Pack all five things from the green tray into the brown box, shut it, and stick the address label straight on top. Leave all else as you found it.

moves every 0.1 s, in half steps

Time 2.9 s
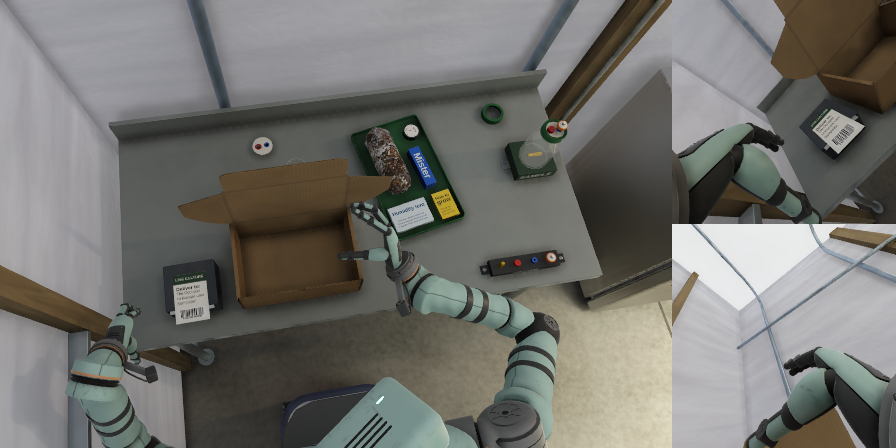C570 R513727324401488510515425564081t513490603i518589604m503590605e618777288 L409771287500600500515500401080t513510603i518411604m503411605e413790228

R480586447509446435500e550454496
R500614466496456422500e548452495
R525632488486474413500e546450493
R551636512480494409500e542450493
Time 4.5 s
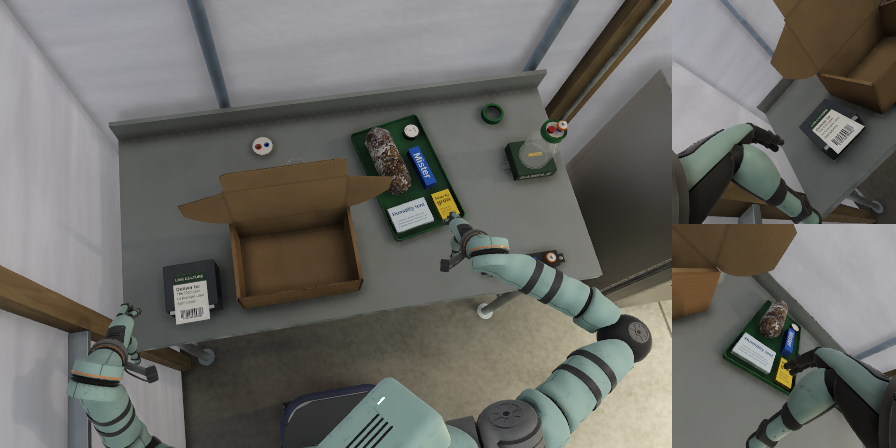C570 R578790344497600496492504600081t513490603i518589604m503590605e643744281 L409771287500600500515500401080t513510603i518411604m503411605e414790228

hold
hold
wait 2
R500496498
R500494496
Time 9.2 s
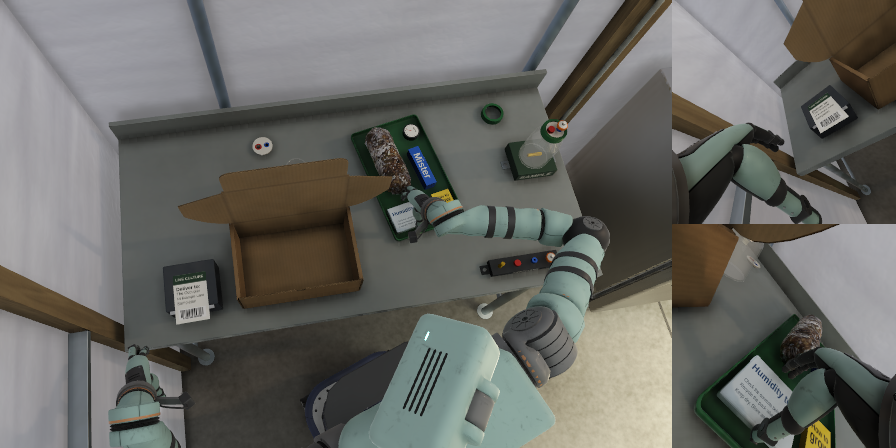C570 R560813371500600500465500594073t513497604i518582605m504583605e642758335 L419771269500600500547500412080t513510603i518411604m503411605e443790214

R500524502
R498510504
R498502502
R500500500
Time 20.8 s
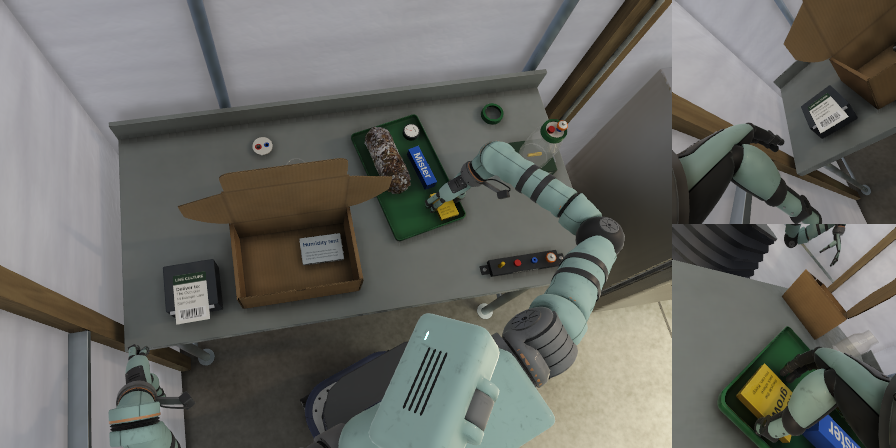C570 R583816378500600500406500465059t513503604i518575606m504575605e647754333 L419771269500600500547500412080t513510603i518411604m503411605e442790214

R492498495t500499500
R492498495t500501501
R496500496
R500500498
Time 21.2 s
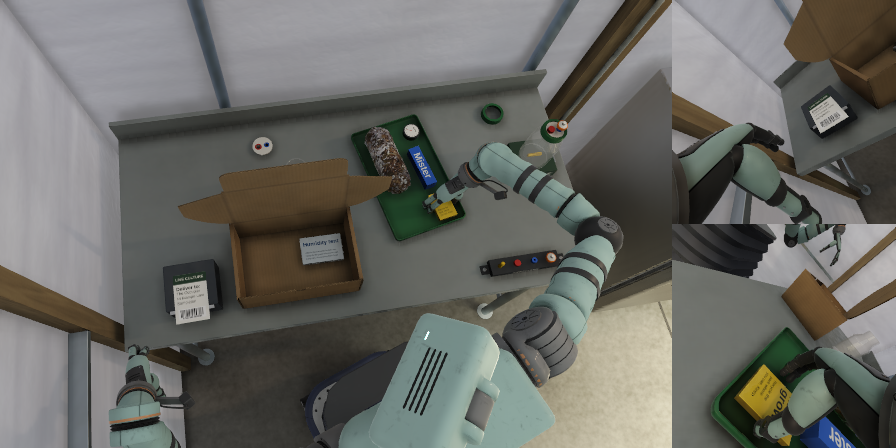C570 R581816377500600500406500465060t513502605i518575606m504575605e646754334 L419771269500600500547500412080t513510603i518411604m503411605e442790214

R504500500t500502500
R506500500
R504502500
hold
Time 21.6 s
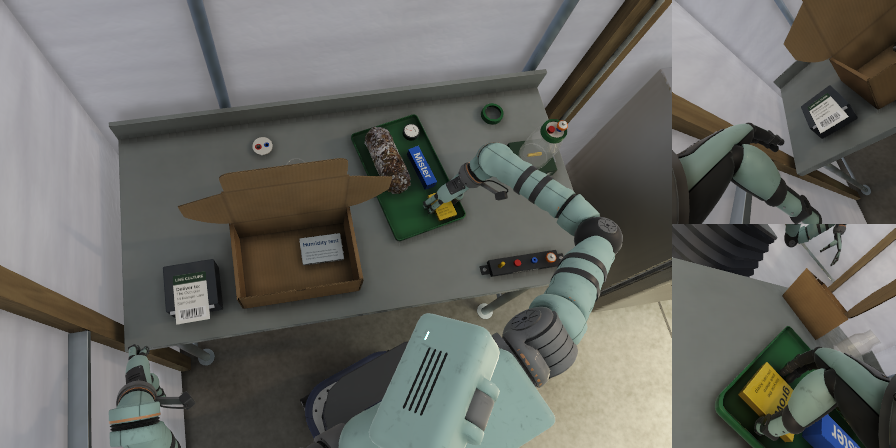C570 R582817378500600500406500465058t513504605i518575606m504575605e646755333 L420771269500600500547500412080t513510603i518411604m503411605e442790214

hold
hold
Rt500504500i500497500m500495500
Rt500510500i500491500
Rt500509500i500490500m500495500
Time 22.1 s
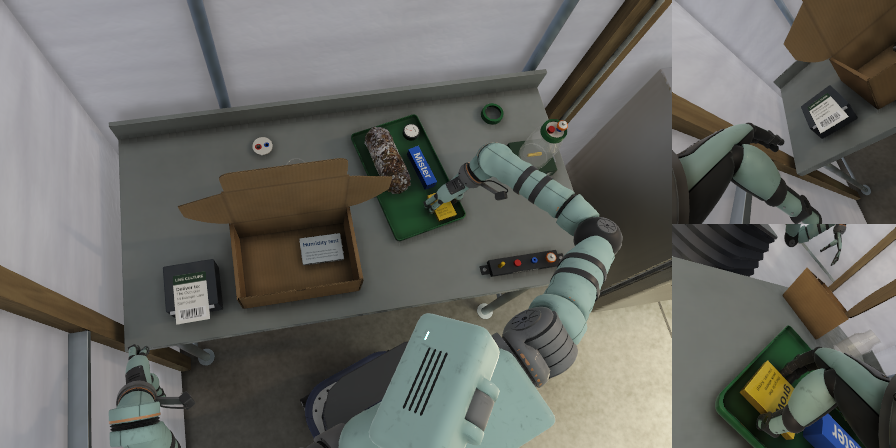C570 R582817378500600500406500465049t513509605i518570606m504571606e646755333 L419771269500600500547500412080t513510603i518411604m503411605e442790214

Rt500503500i500497500m500495500
Rt500498500i500503500m500495500
Rt500502500i500499500m500499500
Rt500508499i500496499
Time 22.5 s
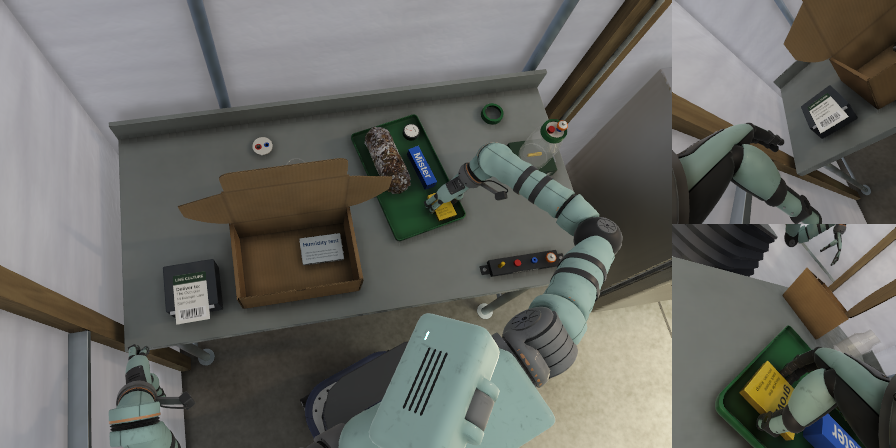C570 R582817378500600500406500465049t513508605i518570606m504569606e646755333 L419771269500600500547500412080t513510603i518411604m503411605e442790214

Rt501513499i500492499m500499499
R496478494500506500500m500497499
R483446487500514500500t501512499i500492499m500495499
R470426476500522500500
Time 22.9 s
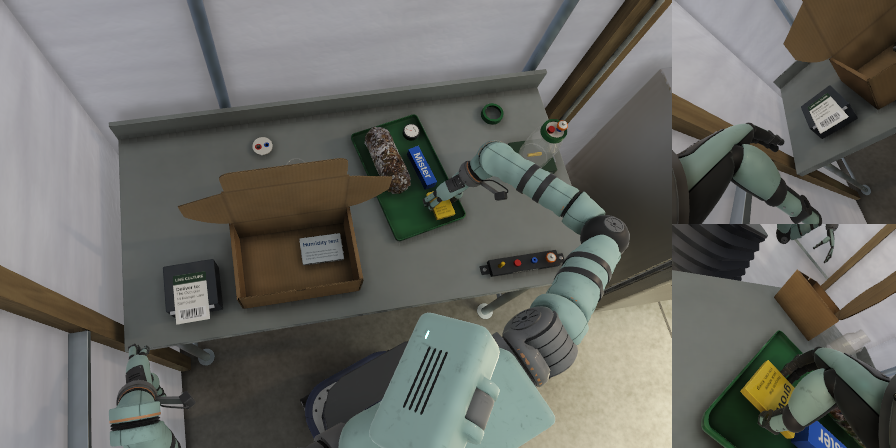C570 R579809376500600500404500472046t513511605i518569605m504569605e648751333 L420771269500600500547500412080t513510603i518411604m503411605e442790214

R462426469500530500500
R455434465500534500500
R451442465498534502500
R449448463498534502500
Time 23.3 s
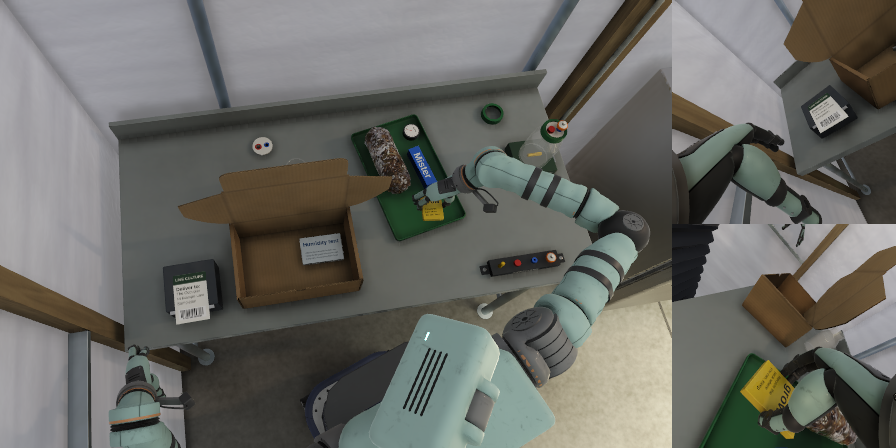C570 R569796369500600500400500498046t513510605i518568605m504569605e652741332 L419771269500600500547500412080t513510603i518411604m503411605e442790214

R449450463500536500500
R449452459500536502500
R445456456498536502500
R441458454498536500500
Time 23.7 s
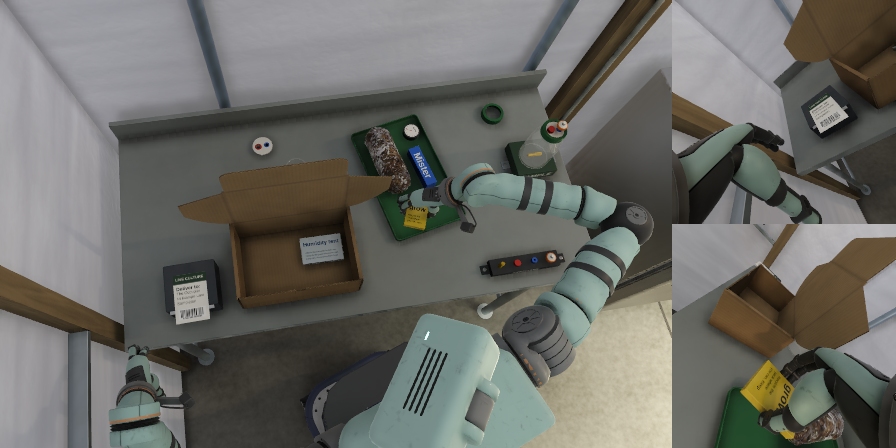C570 R557786360501600500403501525046t513510605i518568605m504569605e650735334 L419771269500600500547500412080t513510603i518411604m503411605e442790214

R436460450500536500500
R430466447500536502500
R424472445498534502500
R418478446498534502500
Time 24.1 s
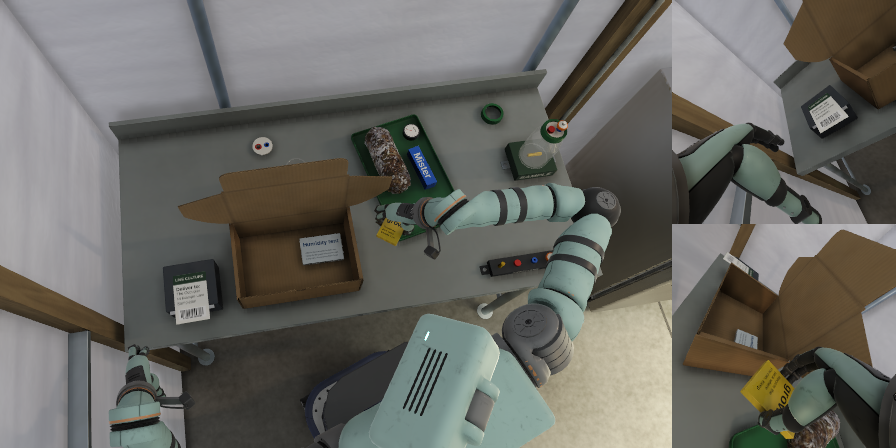C570 R541780348501600500413500550046t513510605i518568605m504569605e638738343 L419771269500600500547500412080t513510603i518411604m503411605e442790214

R412486448500536502500
R409494456500536500500
R409502466500536500500
R416512476500536502500
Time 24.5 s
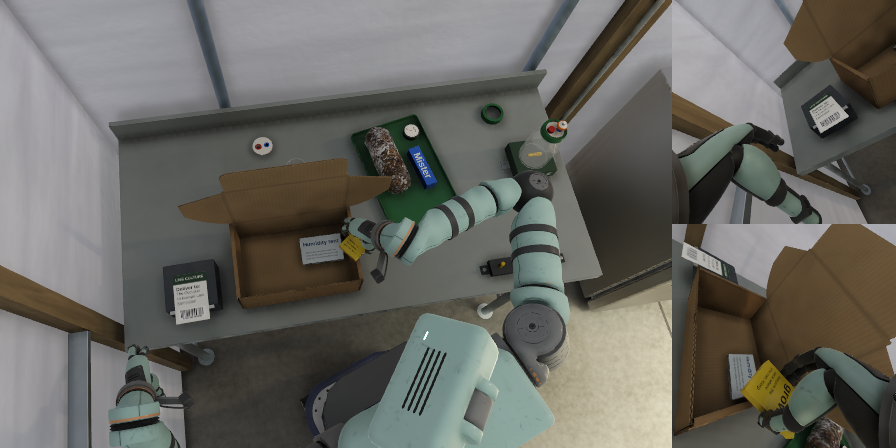C570 R521780340501600500430500571046t513510605i518568605m504569605e608742354 L419771269500600500547500412080t513510603i518411604m503411605e442790214

R427520487500536502500
R440526498500536502500
R454532507500536502500
R470528508500528502500
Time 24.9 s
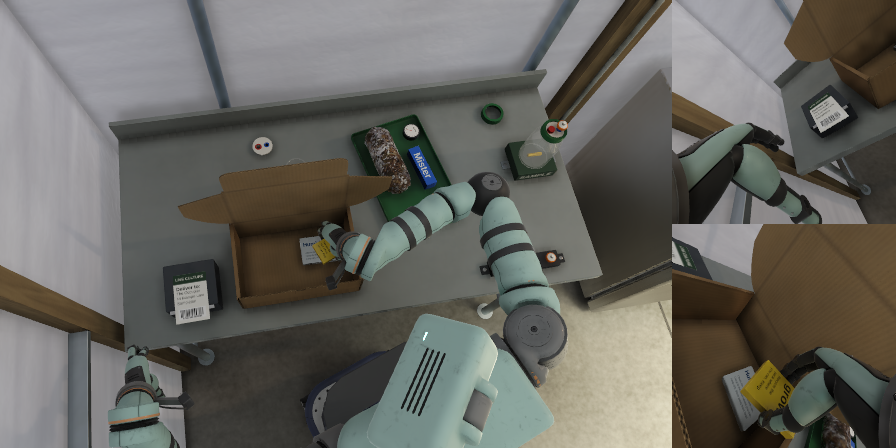C570 R507787339500600501451500587046t513510605i518568605m504569605e587744354 L419771269500600500547500412080t513510603i518411604m503411605e442790214

R490512505
hold
hold
hold
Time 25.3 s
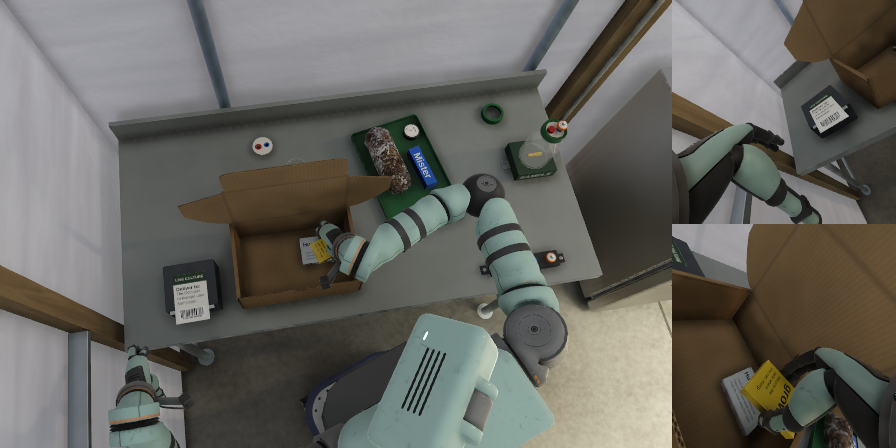C570 R507788340500600501453499588046t513510605i518568605m504569605e585745353 L419771269500600500547500412080t513510603i518411604m503411605e442790214

hold
hold
R504498500500502500500
hold
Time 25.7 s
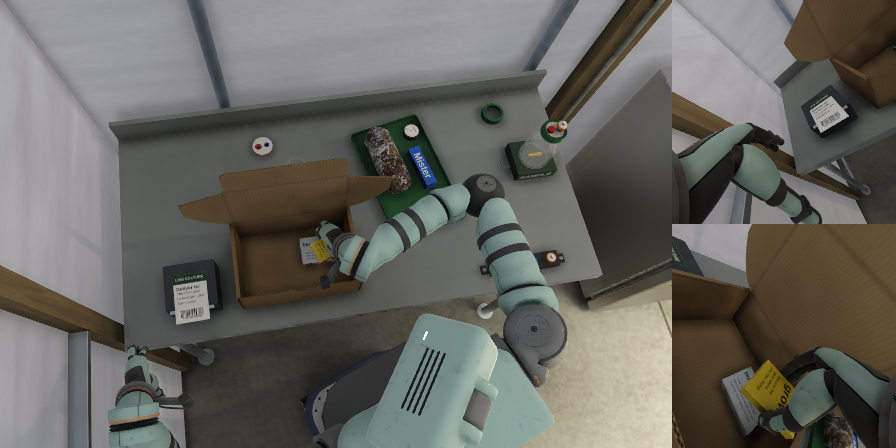C570 R507788340500600501454499589046t513510605i518568605m504569605e585745353 L419771269500600500547500412080t513510603i518411604m503411605e442790214

R504496500
hold
hold
R493520511500514500500
R483546521500530500500
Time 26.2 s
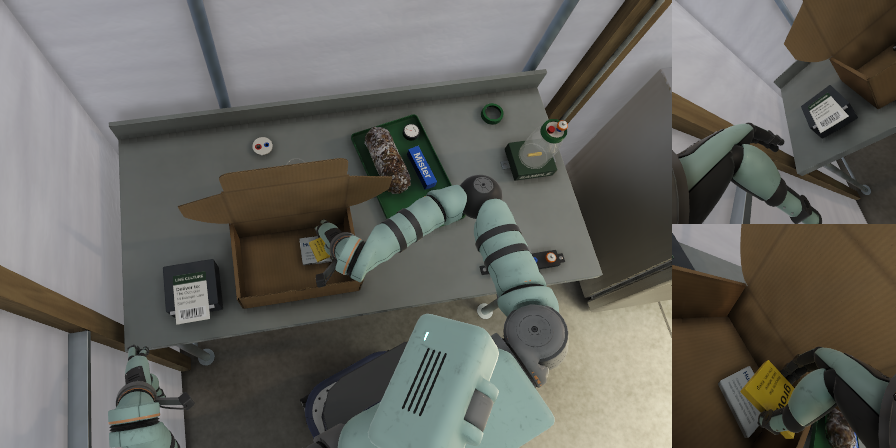C570 R505791342500600500461500592046t513510605i518568605m504569605e583745353 L419771269500600500547500412080t513510603i518411604m503411605e442790214

R486562523500534500500
R490570523500532500500
R497564518500524500500
R503556512500516502500
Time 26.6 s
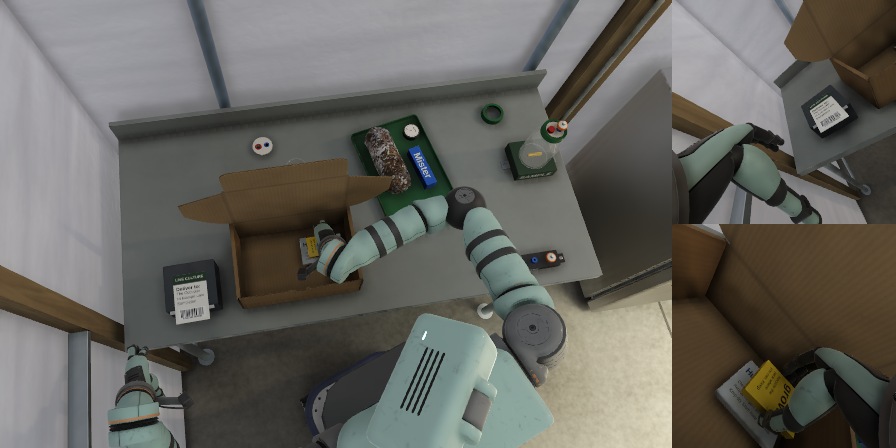C570 R503806347501600500482500598046t513510605i518568605m504569605e577753349 L419771269500600500547500412080t513510603i518411604m503411605e442790214

R502546506500508502500
R502536502
R502520500
hold
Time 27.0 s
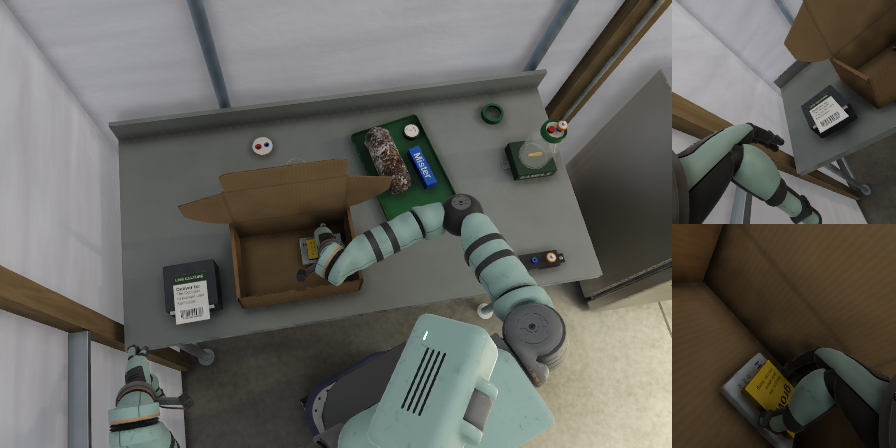C570 R503813347500600500484500599046t513510605i518568605m504569605e577758348 L419771269500600500547500412080t513510603i518411604m503411605e442790214

hold
hold
R504496498500502500500
Rt500509499i499495500m500496499
Rt500503500i500498500m500499500
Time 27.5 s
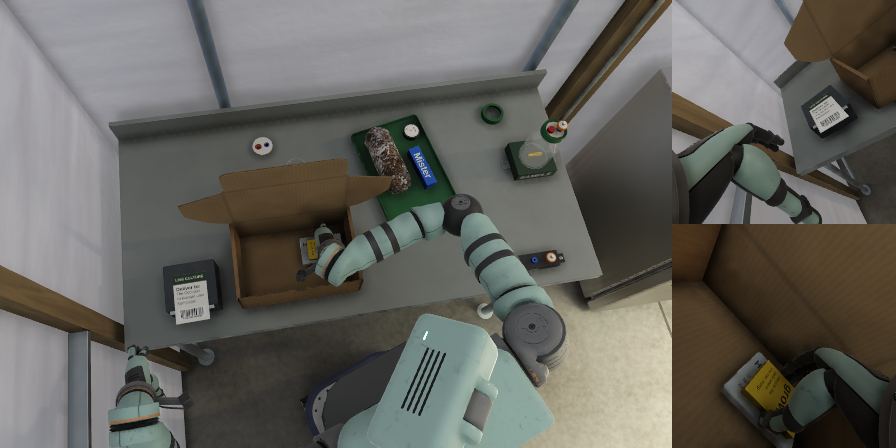C570 R503813347500600500485500599046t513510605i518569605m503569605e577758348 L419771269500600500547500412080t513510603i518411604m503411605e442790214

R502494500t500499500i500501500m500501500
R502492498t500499500i500501500m500502500
Rt500498500i500502500m500502500
R502494498t500498500i500502500m500503500
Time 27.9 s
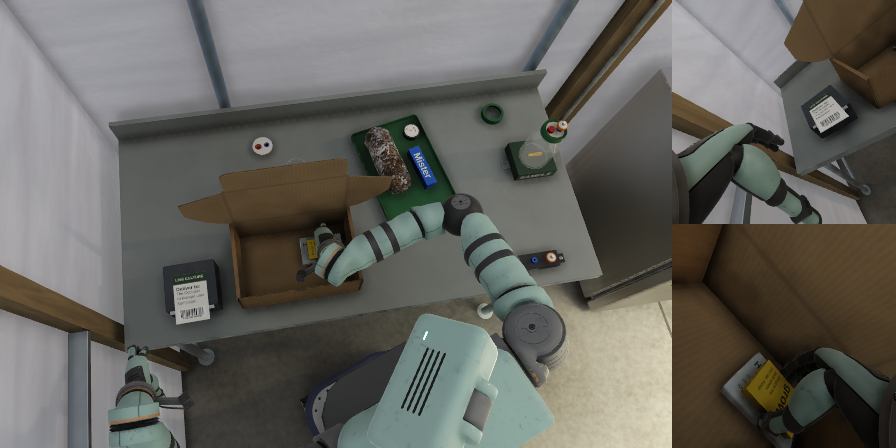C570 R503813347500600500485500599050t513508605i518570605m503571605e577758348 L419771269500600500547500412080t513510603i518411604m503411605e442790214

R504488498500498500500t500495500i500505500m500504500
R512458495500494500500t500496500i500504500
R522428492500488500500
R533416492500476500500
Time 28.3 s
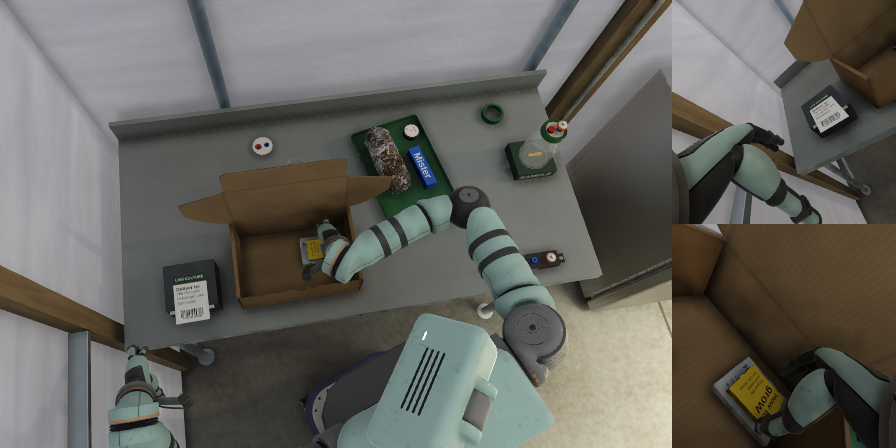C570 R506802346500600500477500597058t513504605i518574605m503574605e580753350 L419771269500600500547500412080t513510603i518411604m503411605e442790214

R543414491500468500500
R552422492500466500500
R552432494500464500500
R552438494500464500500
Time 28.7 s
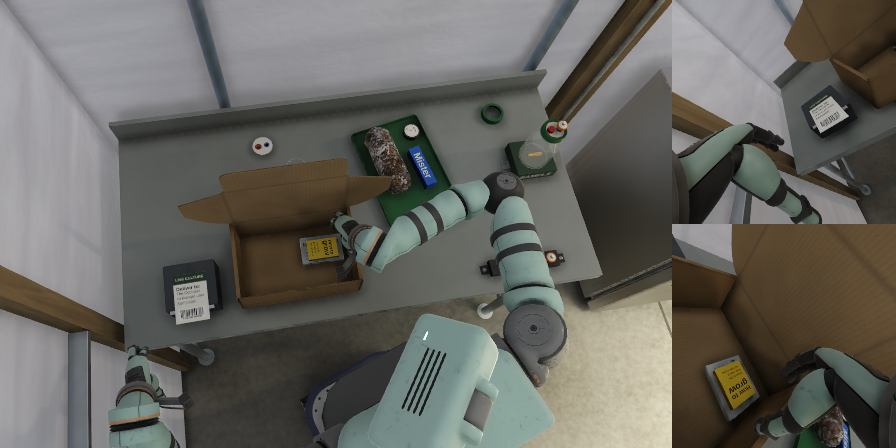C570 R516786345499600501452499588058t513504605i518575605m503574605e594744354 L419771269500600500547500412080t513510603i518411604m503411605e442790214

R552442494500464498500
R554444494498464498500
R558446498498464500500
R566454503500464500500
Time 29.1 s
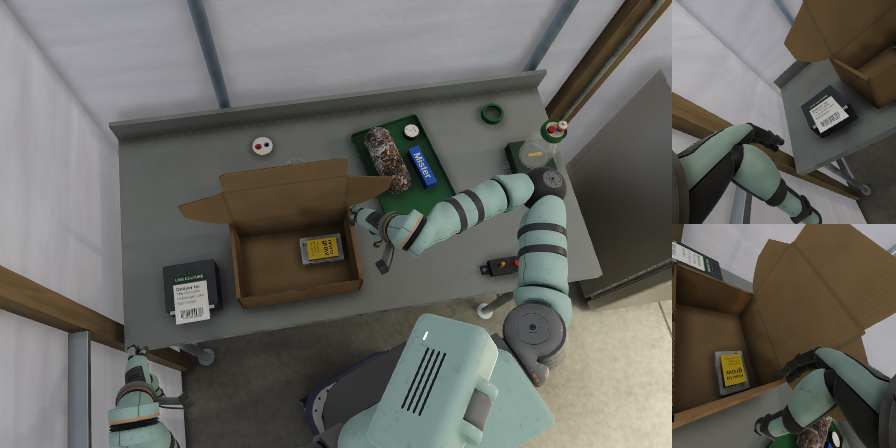C570 R528774344500600501430499571058t513504605i518575605m503574605e613737353 L419771269500600500547500412080t513510603i518411604m503411605e442790214

R577464513500464500500
R586482526498464500500
R589500540498464498500
R582510548500464498500e596482437
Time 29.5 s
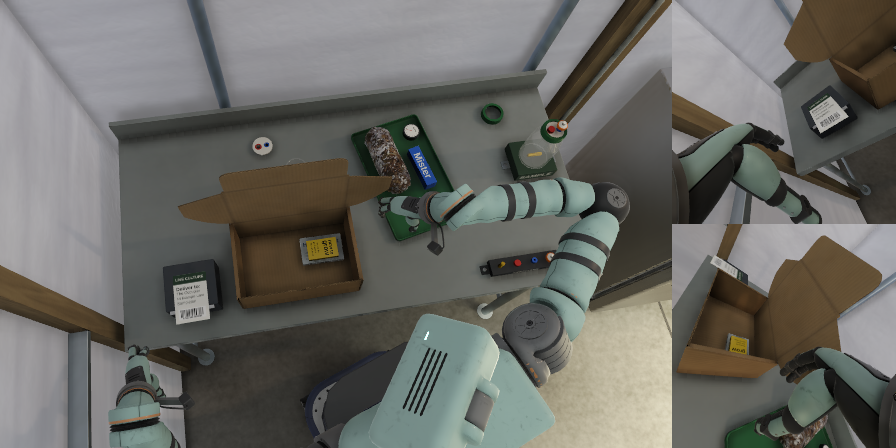C570 R547772351500600500413500549058t513504605i518575605m503574605e639732343 L420771269500600500547500412080t513510603i518411604m503411605e442790214

R574516553500464500500e568486445
R564524560500464500500
R555532564502464500500
R543538571502464500500
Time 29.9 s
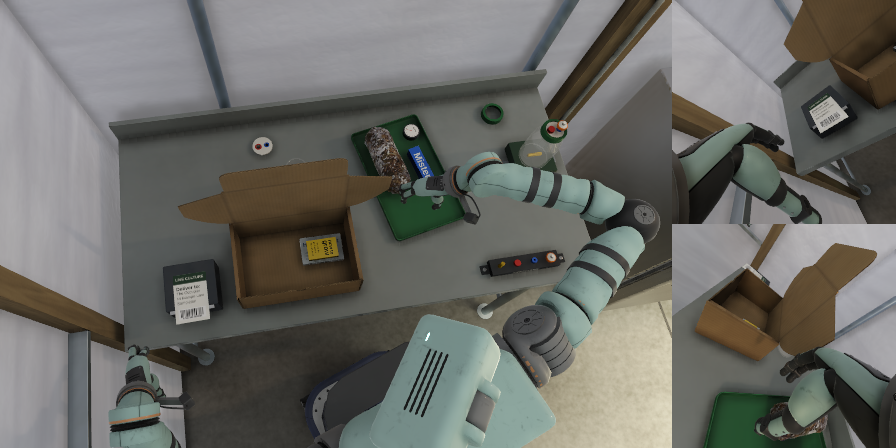C570 R560779365500600500403500524058t513504605i518575605m503574605e650730334 L419771269500600500547500412080t513510603i518411604m503411605e443790214

R534544578502464498500
R526550582502464498500
R520552585502464500500
R516550583502462500500
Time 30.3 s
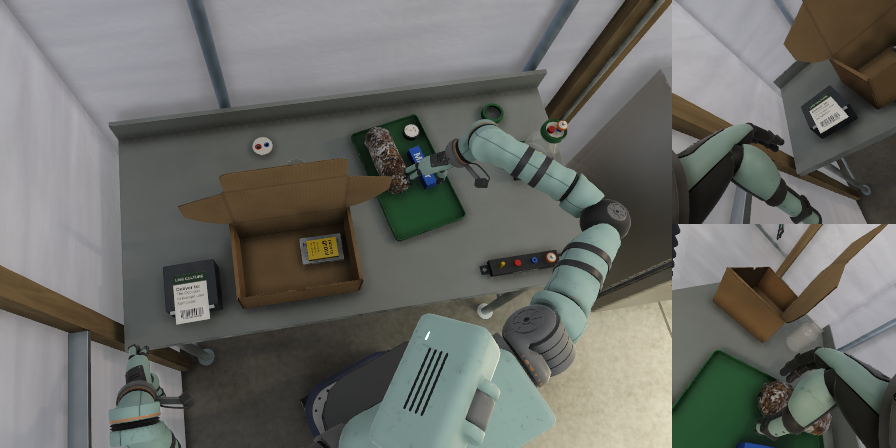C570 R565790384499600499400499497058t513504605i518575605m503574605e644742338 L420771269500600500547500412080t513510603i518411604m503411605e443790214

R514546581502462498500
R517538575504464498500
R519528567504464498500
R519514547502470498500
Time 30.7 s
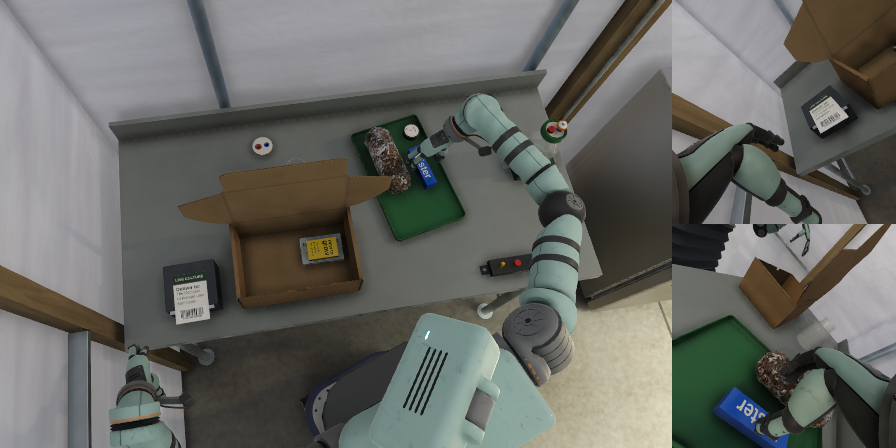C570 R569798401499600499405499470058t513504605i518575605m503574605e627751346 L419771269500600500547500412080t513510603i518411604m503411605e443790214

R518502527502478498500
R511496513504488498500
R504496502
hold
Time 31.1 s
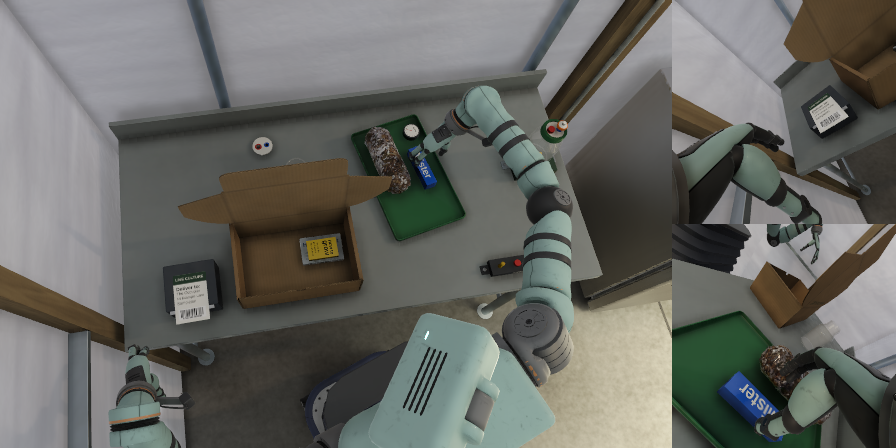C570 R571799403500600500407500463058t513504605i518575605m503574605e621751349 L419771269500600500547500412080t513510603i518411604m503411605e443790214

hold
hold
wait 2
R500496496
hold
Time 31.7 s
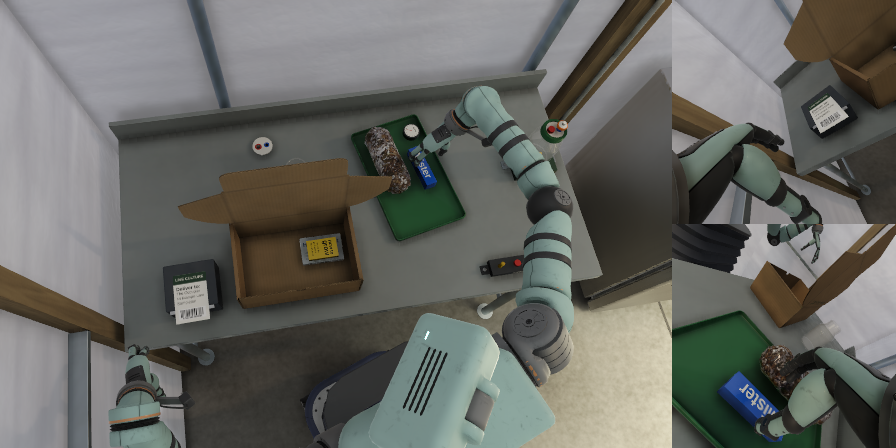C570 R571799403500600500407500463058t513504605i518575605m503574605e621751349 L419771269500600500547500412080t513510603i518411604m503411605e443790214

R500496498
hold
hold
R500518498t500504500i500495500m500495500
R500536498
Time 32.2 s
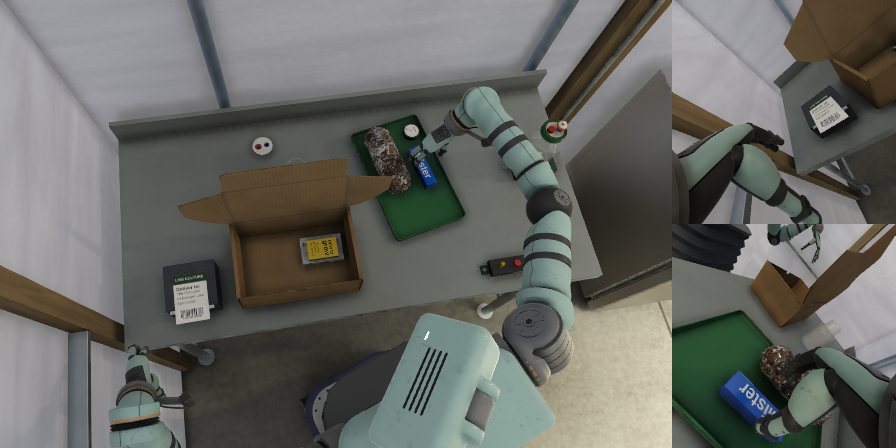C570 R571801403500600500407500463057t513505605i518574605m503574605e621751349 L419771269500600500547500412080t513510603i518411604m503411605e443790214

R502538498i500495500m500495500
R502534498500498500500t500503500i500495500m500495500
R502530498t500504500
R502524498
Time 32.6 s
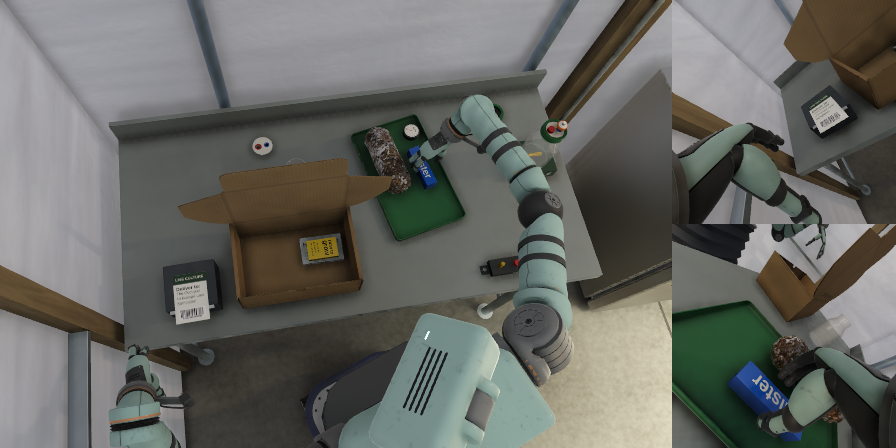C570 R571809404500600500407500462046t513509605i518567605m503567605e618755348 L419771269500600500547500412080t513510603i518411604m503411605e443790214

R500522496t500504500
R500520496i500497500m500498500
R500510498t500501500i500499500m500499500
Rt500503500i500498500m500499500
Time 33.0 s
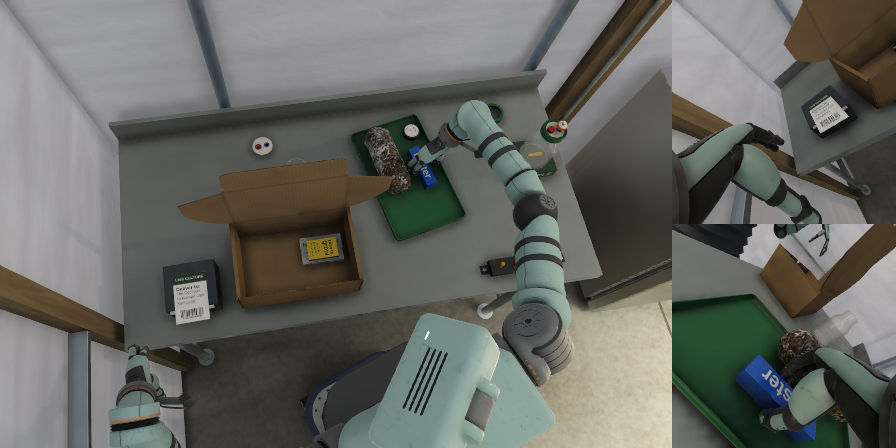C570 R571814403500600500407500462041t513512605i518565605m504565605e616758348 L419771269500600500547500412080t513510603i518411604m503411605e443790214

Rt500501500i500501500m500501500
hold
Rt500503500i500497500m500497500
Rt500508500i500491500m500491500
Rt500502500i500499500m500499500
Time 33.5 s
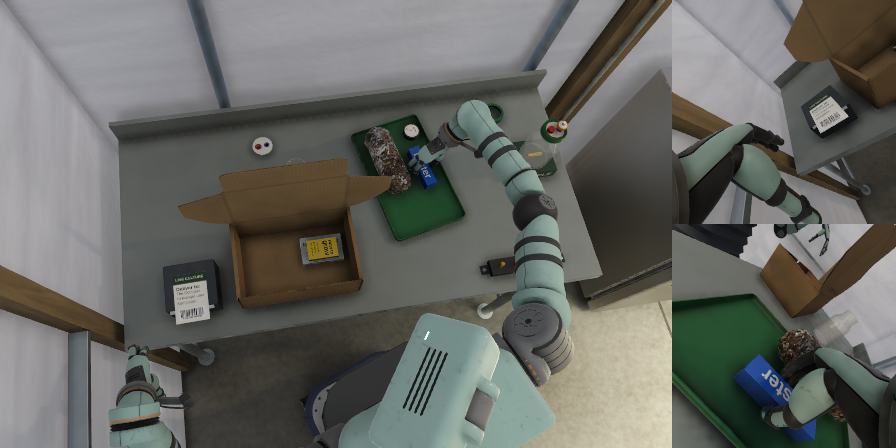C570 R571814403500600500407500462031t513517605i518560606m504561605e616757348 L419771269500600500547500412080t513510603i518411604m503411605e443790214

Rt500507498i500496499m500498499
Rt500504500i500496500m500496500
Rm500495500
Rt500498500i500501500
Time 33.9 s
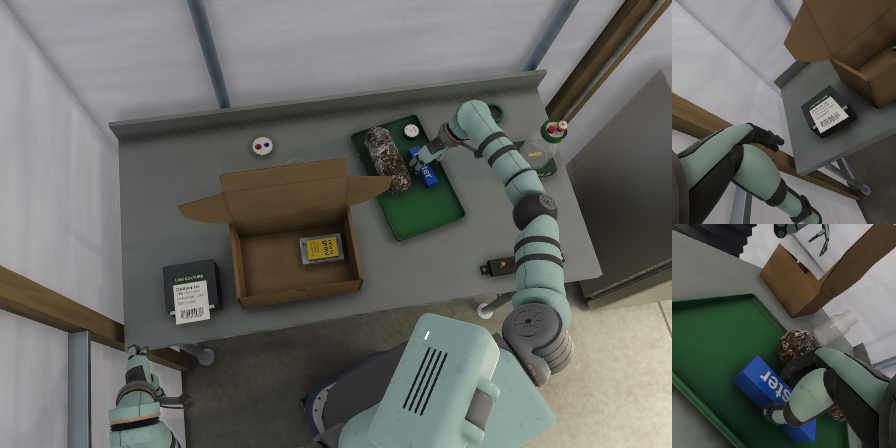C570 R571814403500600500407500462027t513519605i518559606m504559606e616757348 L419771269500600500547500412080t513510603i518411604m503411605e443790214

Rt500503499i500499499m500501499
R502498498t500508498i500497499m500500499
Rt501513497i499493498m500499499
R500492494500502500500t501511498m500497499
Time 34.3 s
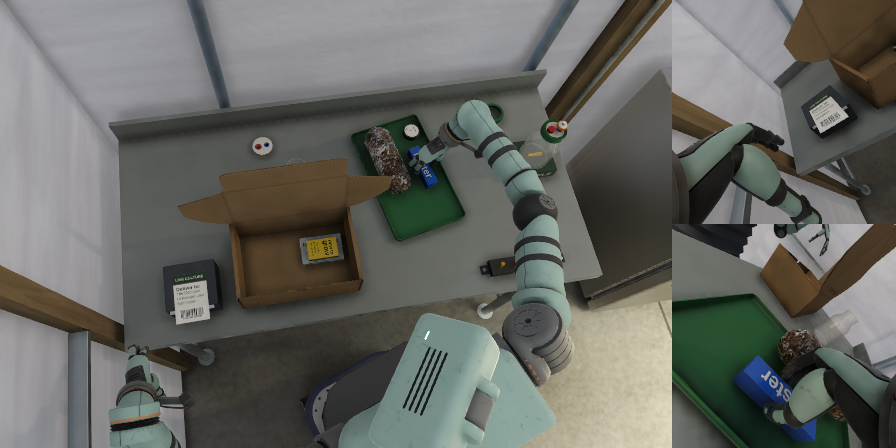C570 R571814403500600500407500463026t513521604i518559605m503560605e616758348 L419771269500600500547500412080t513510603i518411604m503411605e443790214

R497462482500510500500m500496499
R496430466500518500500i500493499
R492418446500526500500
R487420433500534502500
